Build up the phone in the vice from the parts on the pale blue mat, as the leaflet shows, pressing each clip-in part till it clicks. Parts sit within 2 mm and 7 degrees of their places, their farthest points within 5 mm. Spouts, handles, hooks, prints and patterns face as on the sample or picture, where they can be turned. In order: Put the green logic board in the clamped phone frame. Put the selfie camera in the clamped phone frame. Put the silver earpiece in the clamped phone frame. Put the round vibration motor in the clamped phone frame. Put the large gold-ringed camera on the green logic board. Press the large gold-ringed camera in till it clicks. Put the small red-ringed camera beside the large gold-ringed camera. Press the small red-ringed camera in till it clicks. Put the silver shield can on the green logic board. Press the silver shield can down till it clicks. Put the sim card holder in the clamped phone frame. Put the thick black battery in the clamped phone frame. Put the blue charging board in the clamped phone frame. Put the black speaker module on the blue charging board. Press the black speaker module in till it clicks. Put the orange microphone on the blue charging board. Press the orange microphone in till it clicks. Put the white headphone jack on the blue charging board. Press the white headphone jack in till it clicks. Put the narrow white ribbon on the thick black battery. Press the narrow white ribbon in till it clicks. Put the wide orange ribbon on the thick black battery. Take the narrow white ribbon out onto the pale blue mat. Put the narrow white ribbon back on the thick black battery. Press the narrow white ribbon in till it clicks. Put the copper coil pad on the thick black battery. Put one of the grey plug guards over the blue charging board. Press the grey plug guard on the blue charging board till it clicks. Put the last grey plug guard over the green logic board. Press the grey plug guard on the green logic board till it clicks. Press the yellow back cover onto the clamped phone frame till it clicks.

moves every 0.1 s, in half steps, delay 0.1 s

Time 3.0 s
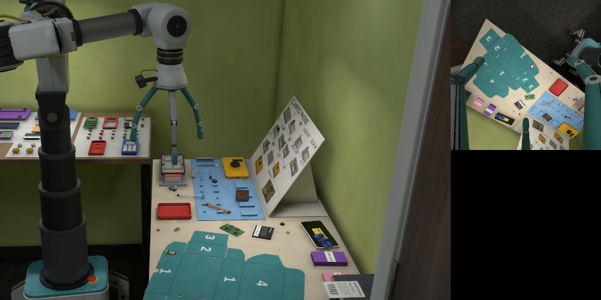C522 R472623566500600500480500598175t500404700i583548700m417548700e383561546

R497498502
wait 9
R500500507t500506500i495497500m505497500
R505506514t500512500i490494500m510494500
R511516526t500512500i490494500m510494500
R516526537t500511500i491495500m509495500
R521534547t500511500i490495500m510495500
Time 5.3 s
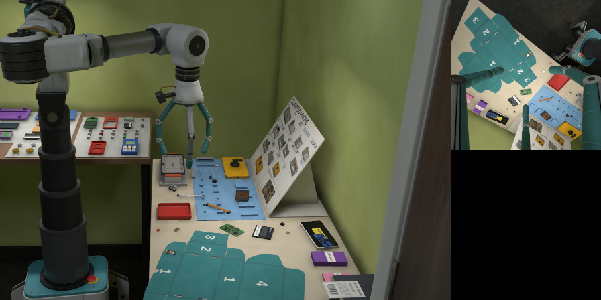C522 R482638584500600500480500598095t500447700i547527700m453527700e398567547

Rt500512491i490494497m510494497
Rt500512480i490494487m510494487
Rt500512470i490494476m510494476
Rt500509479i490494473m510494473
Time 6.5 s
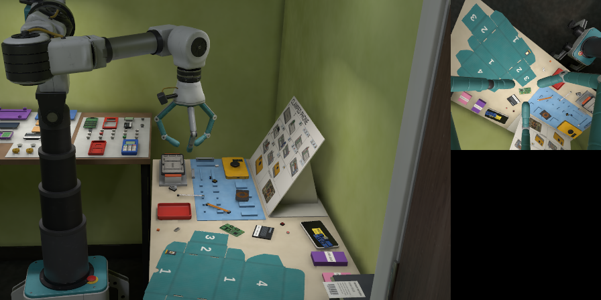C522 R482638586500600500480500598044t500472667i525514668m475514668e398567547

hold
R499500506
R504504509499504498500
R510510515500506497500
R518516519501510494500
R526522526501514494500
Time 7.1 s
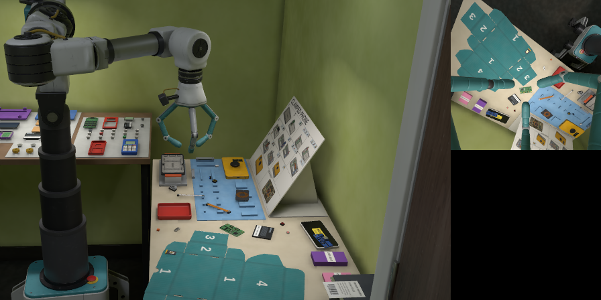C522 R484640587501600500483500599044t500472667i525514668m475514668e400568547

R531528534501516492500
R539536541503518490500
R547544545502520486500
R554550553503522483500
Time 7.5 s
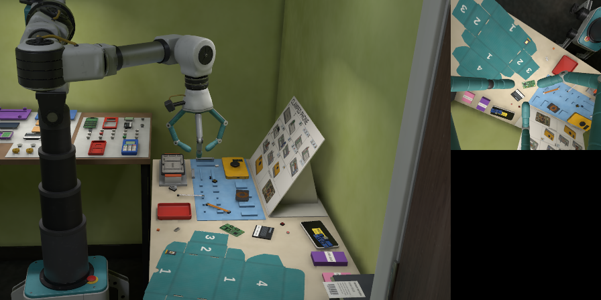C522 R492647594507600501494499600044t500472667i525514668m475514668e406572549

R562554554504522478500
R566552552503518473500
R564548546501510467500
R561540542502502464500
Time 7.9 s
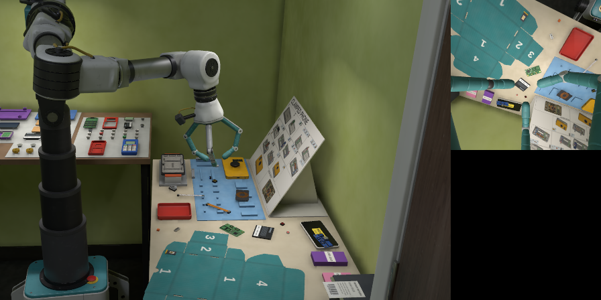C522 R505657603522598501505498600044t500472667i525514668m475514668e413577551

R558534540501496463500
R553528541501488463500
R545522547501482460500e499504498
R535516554501474460500e495496496
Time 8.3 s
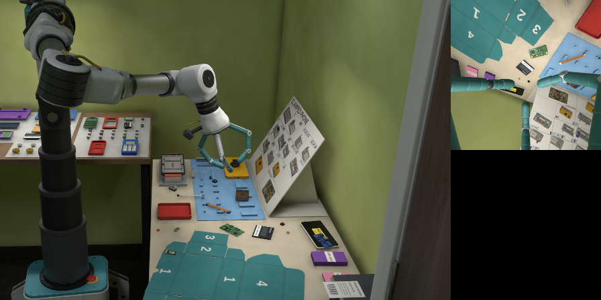C522 R516662610543590503499497600044t500472667i525514668m475514668e415580552

R522512566501464460500
R505512577502454462500
R486508588502444462500
R470496597501436460500
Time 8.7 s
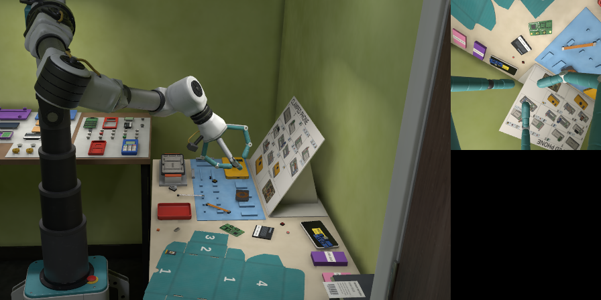C522 R520664624560578518473499596044t500472667i525514668m475514668e413581551

R455480603501428460500
R444462608503424459500
R437442605507422458500
R429430601511424463500
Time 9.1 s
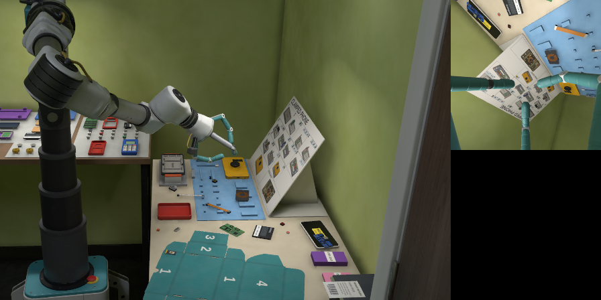C522 R512657645563561547434510575044t500472667i525514668m475514668e408579549

R421424592513428474500
R414430583514432485500
R406442568510438500500
R400466548503444518500
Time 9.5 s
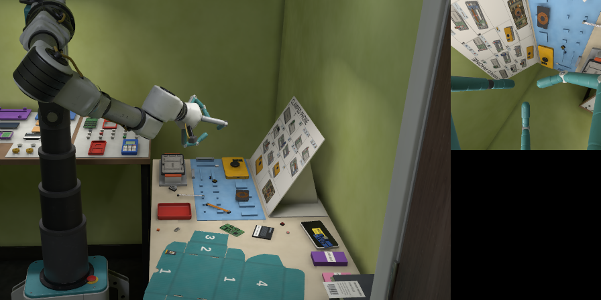C522 R495645661544550575411515543044t500472667i525514668m475514668e404575548

R401494526493454532500
R409516503484466543500e507504503
R422526486476480546500e511508502
R438530475470494548500
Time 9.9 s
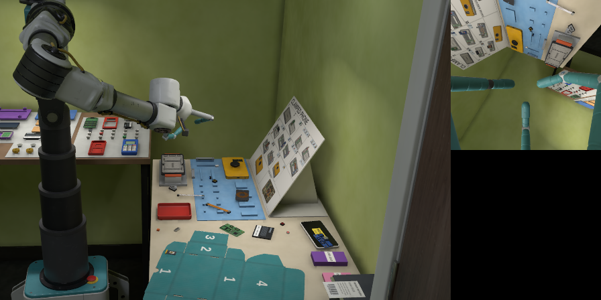C522 R476648664514562577402495521044t500472667i525514668m475514668e405575548

R454528469467504547500
R464528466465512547500
R475526464464520542500
R484522460463526538500e521504505
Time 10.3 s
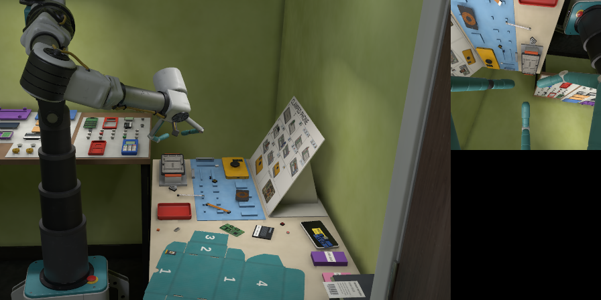C522 R468655656498578563408473530044t500472667i525514668m475514668e408577549

R490518458463530534500e521502505
R498514455462534529500e521502505
R504514453461538525500
R508510453462540519500
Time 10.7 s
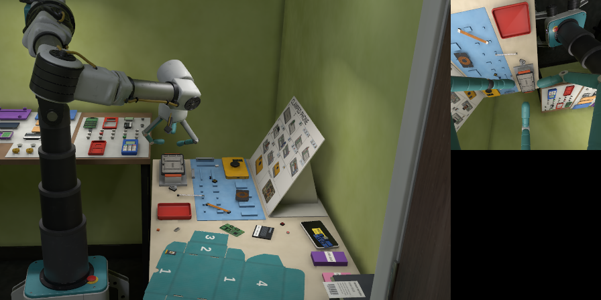C522 R467659647493589544423467554044t500472667i525514668m475514668e412578551

R511506453464540515500e518500505
R514502454466540511500e517496503
R517500454467540509500e516496506
R518498456469538507500
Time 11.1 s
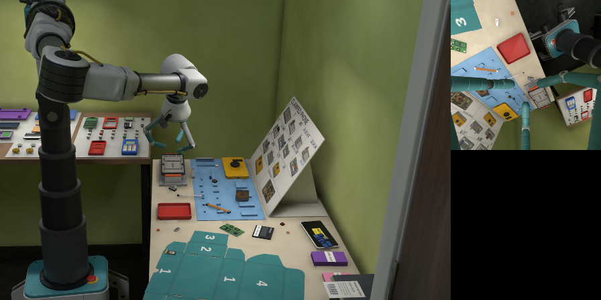C522 R470661636494596526442475578044t500472667i525514668m475514668e416577552

R517496459472536505500
R518492463474534501500
R517492466477532499500
R515490470479530498500
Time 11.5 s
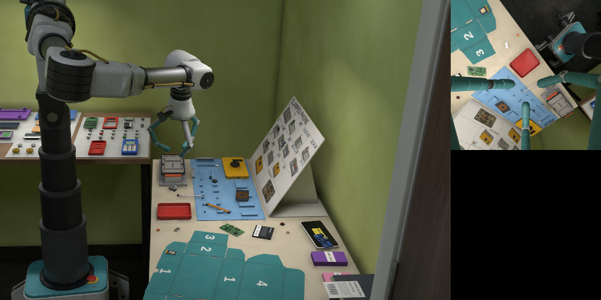C522 R473660628496599511462488592044t500472667i525514668m475514668e419578553

R513492474483526497500
R511492478486522498500
R509492481489518498500
R507492485490514497500
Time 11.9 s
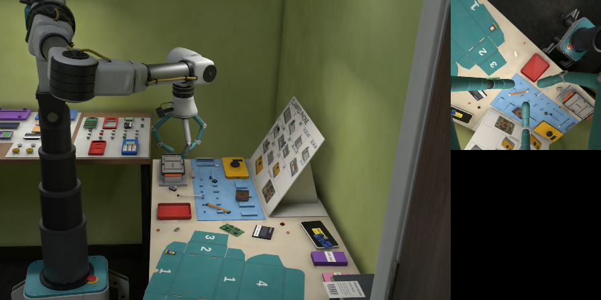C522 R476659623499600503476497597044t500472667i525514668m475514668e420578554

R504494492493510497500
R500496497
hold
hold
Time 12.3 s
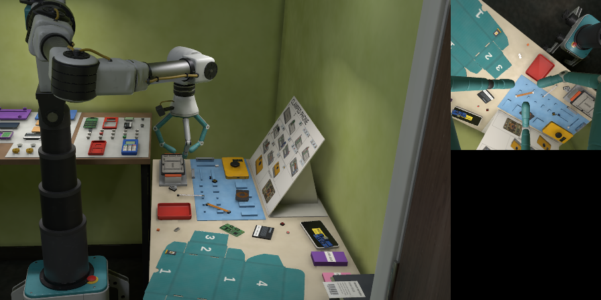C522 R477659621500600500480500598044t500472667i525514668m475514668e420578554

hold
B498497505
B495491515
B491484527
B488478538
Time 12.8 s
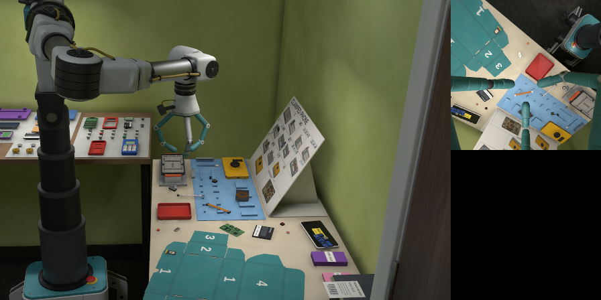C522 R478658623500600500476500597044t500472667i525514668m475514668e425578552

B485472548
B482467557
B480463565
B479459571
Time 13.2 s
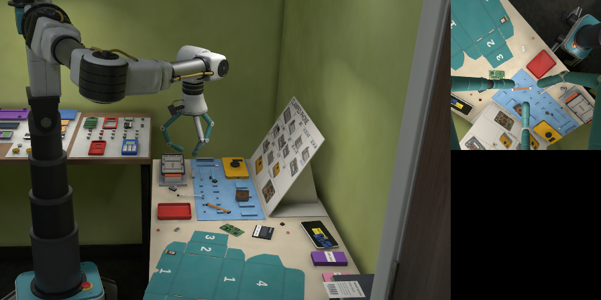C522 R484659626500600500460500592044t500472667i525514668m475514668e442577548

B478457574
B477456577
B477456577
B477456576
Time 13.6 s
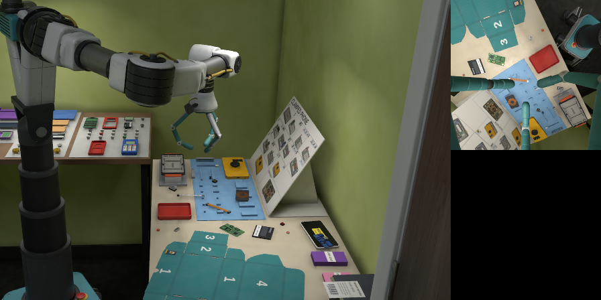C522 R491659634500600500440500580044t500472667i525514668m475514668e468578549

B478458573
B480461568
B482465560
B484470552
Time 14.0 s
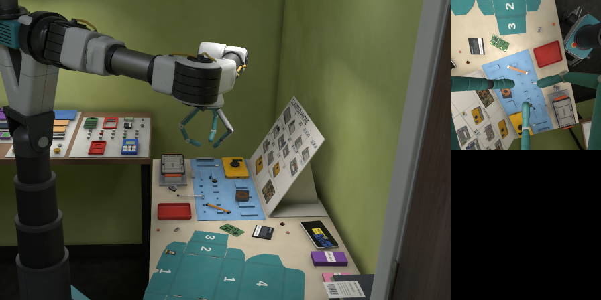C522 R496659642500600500425500566044t500472667i525514668m475514668e491578555

B486475543
B489481533
B493488522
B497495510
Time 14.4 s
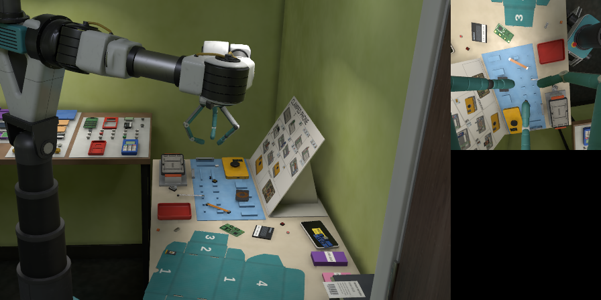C522 R497659646500600500418500557044t500472667i525514668m475514668e502578559

hold
hold
hold
hold
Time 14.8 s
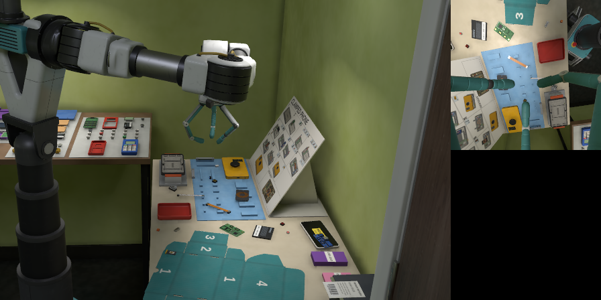C522 R496658647500600500418500557044t500472667i525514668m475514668e502578560

hold
hold
hold
hold
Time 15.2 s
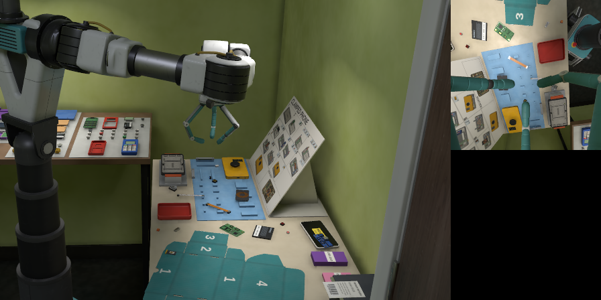C522 R497659647500600500418500557044t500472667i525514668m475514668e502578559

hold
R501504494t500498500i502501500m498501500
R503512490500498500500
R504518486500488500500
R504518488500474500500
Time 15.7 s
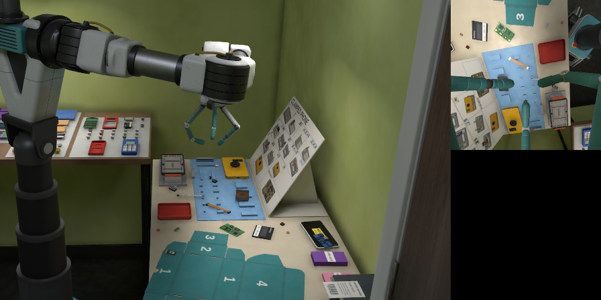C522 R498660646500600500417500556047t500470667i526515668m474515668e502578558

R504516488500464500500
R504514488500458498500
R502514488500454498500
R502514488500454500500
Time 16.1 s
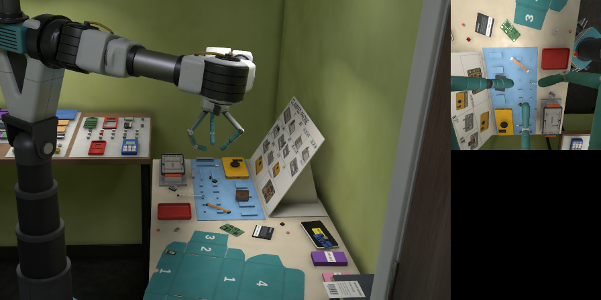C522 R499664644500600500407500537048t500470667i527515668m473515668e501578556

R503514490500454500500
R503514490500454500500
R503514490500454498500
R502514488500454500500
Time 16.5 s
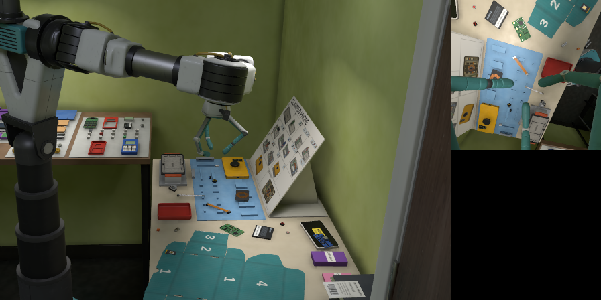C522 R500667642500600500400500508048t500470667i527515668m473515668e500578555

R502514488500454500500
R504516488500454500500
R504516488500456498500
R504514488500456498500
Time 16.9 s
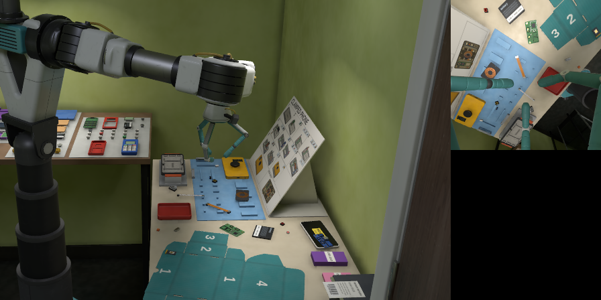C522 R501670640500600500402500479048t500470667i527515668m473515668e500578553

R504514488500454500500
R503514490500454500500
R503514490500454500500
R503514490500454500500
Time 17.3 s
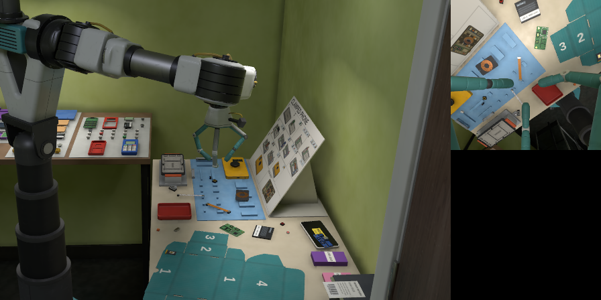C522 R502673638500600500412500453048t500470667i527515668m473515668e499577552

R504514488500454500500
R504514488500456500500
R502514488500456500500
R502514488500454500500
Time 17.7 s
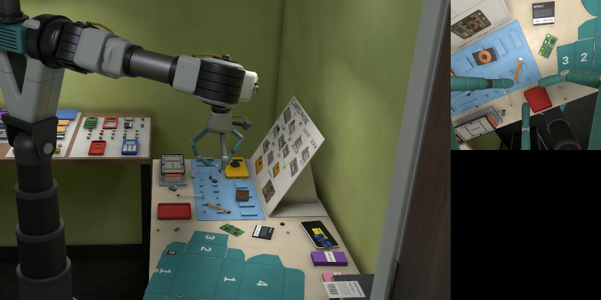C522 R503676636500600500429500430048t500470667i527515668m473515668e498577551

R504514488500454498500
R504514488500454498500
R503514490500454500500
R503516490500454500500
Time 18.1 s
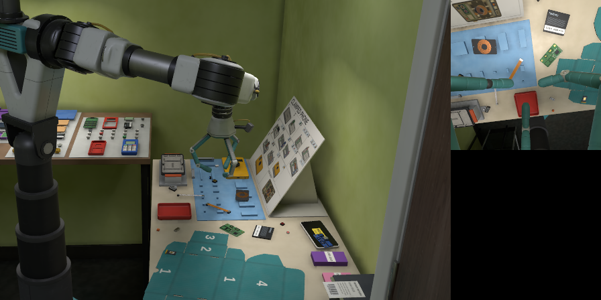C522 R505679634501600500452500412048t500470667i527515668m473515668e498577550

R503516490500456500500
R504514488500456500500
R504514488502454500500
R502514488502454500500
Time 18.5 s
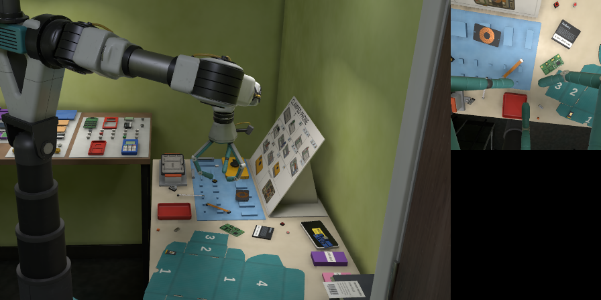C522 R506682632500600500478500402048t500470667i527515668m473515668e497577549

R502516488500454500500
R504514488500454498500
R503514490500454498500
R504514488500454500500
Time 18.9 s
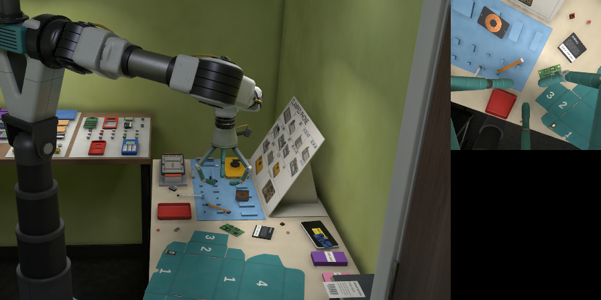C522 R507685630501600500507500400048t500470667i527515668m473515668e497577549

R504514488500456500500
R504514488500456500500
R503514490500454500500
R503514490500454500500
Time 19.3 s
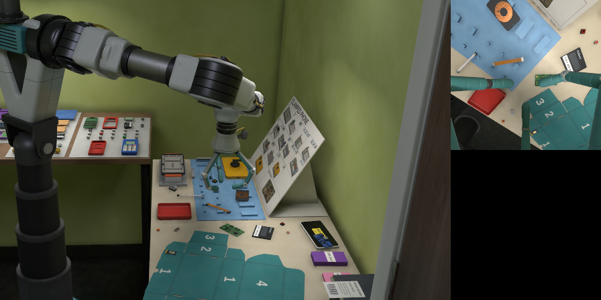C522 R508688628500600500535500406048t500470667i527515668m473515668e497577548

R503514490500454500500
R504514488500454498500
R504514488500454498500
R504514488500454500500
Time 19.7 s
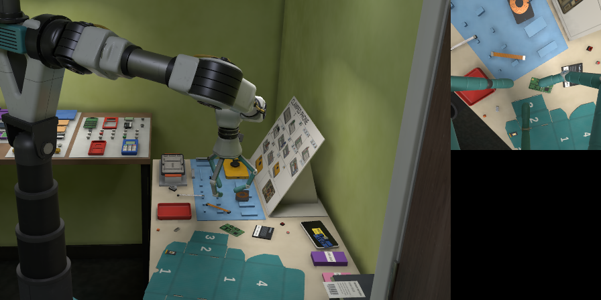C522 R509692626500600501560500420048t500470667i527515668m473515668e497577548

R504514488500456500500
R504516488500456500500
R504514488500454500500
R501514490500454500500
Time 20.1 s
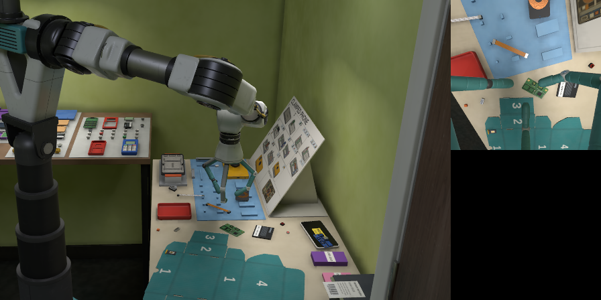C522 R510695624500600501580500440048t500470667i527515668m473515668e496577548

R501514490500454500500
R503514490500454498500
R504514488500454498500
R504514488500454500500
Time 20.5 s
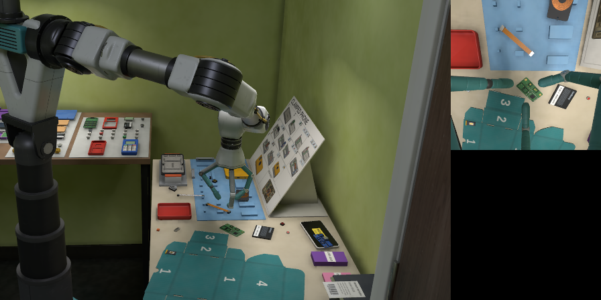C522 R511698623500600501594500466048t500470667i527515668m473515668e496578548

R504514488500456500500
R503514490500456500500
R504514488500454500500
R504514488500454500500
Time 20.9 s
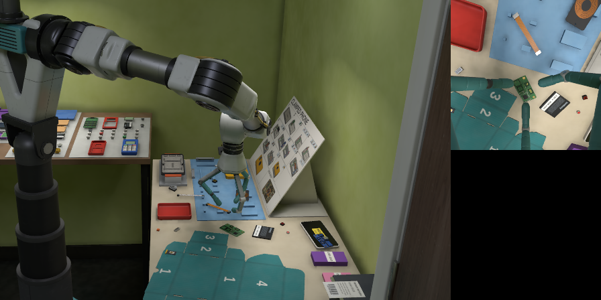C522 R513701620500600501600500494048t500470667i527515668m473515668e496578548

R503514490500454498500
R501514490500454498500
R501516490500454500500
R503516490500456500500
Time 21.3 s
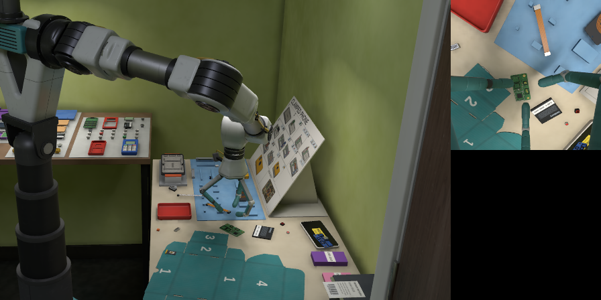C522 R514704619500600501597500523048t500470667i527515668m473515668e496579548

R503516490500456500500
R503514490500454498500
R501514490500454498500
R501516490500454500500
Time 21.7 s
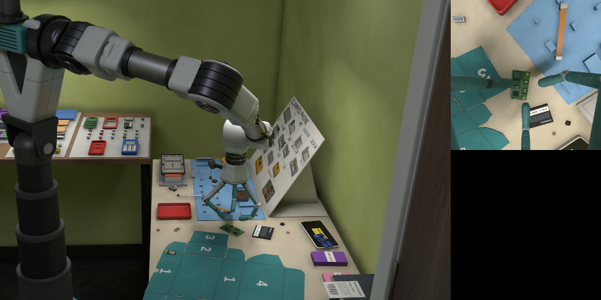C522 R515707617500600501587500549048t500470667i527515668m473515668e497579548

R501516492500454500500
R501516494500458500500
R501518494500470500500
R501518494500484500500
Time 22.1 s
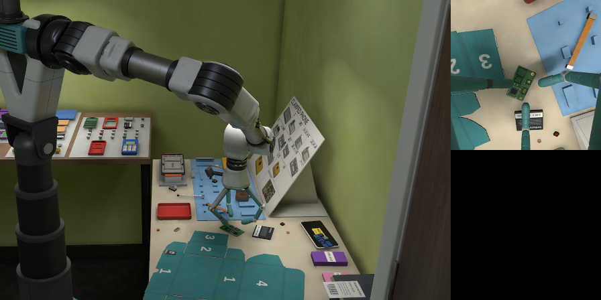C522 R516711615500600501570500571048t500470667i527515668m473515668e497581549

R499512496
hold
hold
hold
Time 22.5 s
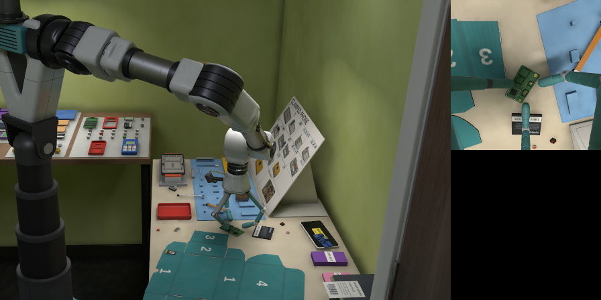C522 R516713615500600501567500574048t500470667i527515668m473515668e497581549

R498500500
R496504499
R496508499500498498500
R496512499
R498510500
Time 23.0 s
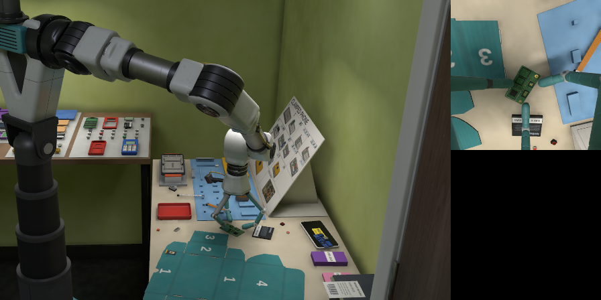C522 R516714615500600501567499574048t500470667i527515668m473515668e497582550

R498508500
hold
hold
Rt500502500i497499500m503499500
